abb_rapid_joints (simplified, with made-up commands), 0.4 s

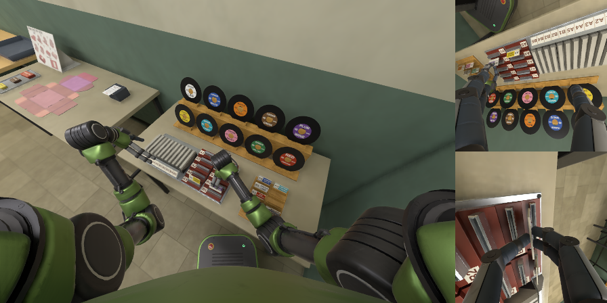R joints -34 8 97 -11 -95 -116, 419 55 82, -33 29 -90, -79 43 43, 0, tips 0 -8 145, 12 8 147, -12 8 146. L joints 31 16 126 18 -104 -155, 502 363 314, 16 -42 -89, 82 56 -12, 126, tips 0 75 145, 12 -74 147, -12 -74 147. Torso joints 726. Base. Camera 105 1 878, 56 -1 -83, -2 -100 0
T_ROB_R: MoveAbsJ [-34.2,7.9,97.5,-11.0,-94.6,-116.4], v10, fine, tool0;
T_ROB_R: g_MoveTo 0.0;
T_ROB_R: Set_thumb [0.0,-8.0,145.3];
T_ROB_R: Set_index [11.5,8.1,146.9];
T_ROB_R: Set_middle [-11.5,8.2,146.4];
T_ROB_L: MoveAbsJ [30.9,16.0,126.3,17.9,-104.2,-154.9], v10, fine, tool0;
T_ROB_L: g_MoveTo 126.1;
T_ROB_L: Set_thumb [0.0,75.2,145.4];
T_ROB_L: Set_index [11.5,-74.1,146.5];
T_ROB_L: Set_middle [-11.5,-74.1,146.5];
Set_torso [726.1];
Set_base [0.0,0.0,0.0];

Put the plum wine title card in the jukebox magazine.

T_ROB_R: MoveAbsJ [-36.5,6.8,99.0,-14.2,-94.8,-113.7], v40, fine, tool0;
T_ROB_R: Set_thumb [0.0,-3.2,142.8];
T_ROB_R: Set_index [11.5,2.8,144.8];
T_ROB_R: Set_middle [-11.5,3.3,144.5];
Set_base [0.0,0.2,0.0];
